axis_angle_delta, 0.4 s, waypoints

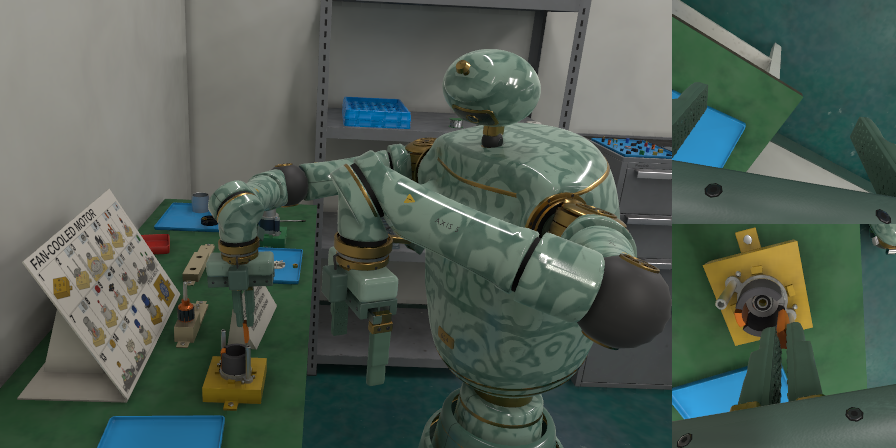R 548 -54 143, -7 2 -100, -94 34 7, 7. L 480 287 269, 0 0 -100, 0 100 0, 110. Base. Camera 757 898 672, -34 -88 -33, -94 35 5

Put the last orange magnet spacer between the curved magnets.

right position: -0.1 0.1 -1.4; rotation: 0.52 0.85 0.00 1.0; gripper: 0.4
left position: 0.0 0.0 0.0
base: 0.0 0.0 0.0
